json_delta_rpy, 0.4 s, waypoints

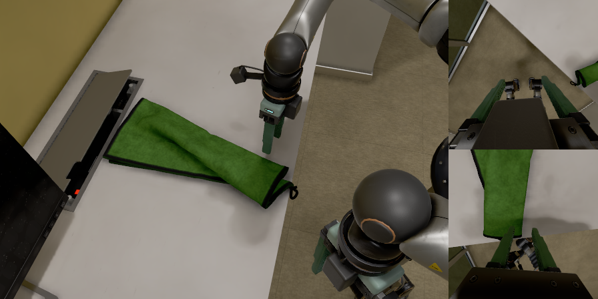R 334 -379 75, 2 -1 -100, -86 -52 -1, 37. L 473 -31 213, 0 0 -100, 0 -100 0, 80. Camera 708 74 798, -30 -53 -79, -86 50 0

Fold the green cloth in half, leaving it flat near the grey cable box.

{"right": {"position": {"x": 1.0, "y": 0.2, "z": -53.8}, "rotation": {"roll": 0.4, "pitch": -0.2, "yaw": 0.0}, "grip": 0.43}}
